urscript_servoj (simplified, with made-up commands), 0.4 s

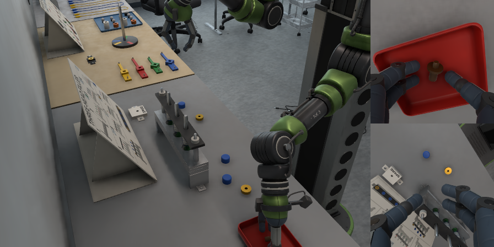R joints -12 -7 135 -29 -97 -144, 418 -201 1081, 0 0 -100, -81 58 0, 26, tips 0 -22 146, 12 21 147, -12 21 146. L joints 19 -2 85 -34 -59 -120, 451 402 822, 0 0 -100, 39 92 0, 35, tips 0 27 145, 12 -25 146, -12 -25 147. Torso joints 759. Base. Camera 812 802 1549, -30 -75 -59, -92 40 -5
right: servoj([-0.2141, -0.1216, 2.3555, -0.5043, -1.7012, -2.5094])
right: rq_move(202)
right: set_thumb([0.000, -0.022, 0.146])
right: set_index([0.012, 0.021, 0.147])
right: set_middle([-0.012, 0.021, 0.146])
left: servoj([0.3267, -0.0318, 1.4809, -0.5947, -1.0280, -2.0929])
left: rq_move(185)
left: set_thumb([0.000, 0.027, 0.145])
left: set_index([0.012, -0.025, 0.146])
left: set_middle([-0.012, -0.025, 0.147])
set_torso([0.759])
set_base([0.000, 0.000, 0.0000])

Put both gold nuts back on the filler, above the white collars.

right: servoj([-0.2966, -0.2184, 2.2199, -0.5567, -1.5745, -2.2788])
right: rq_move(171)
right: set_thumb([0.000, -0.030, 0.146])
right: set_index([0.012, 0.029, 0.147])
right: set_middle([-0.012, 0.028, 0.146])
left: servoj([0.2898, -0.0812, 1.6804, -0.5493, -1.1508, -2.1914])
left: rq_move(170)
left: set_thumb([0.000, 0.030, 0.145])
left: set_index([0.012, -0.029, 0.146])
left: set_middle([-0.012, -0.029, 0.146])
set_base([0.000, 0.000, 0.0005])
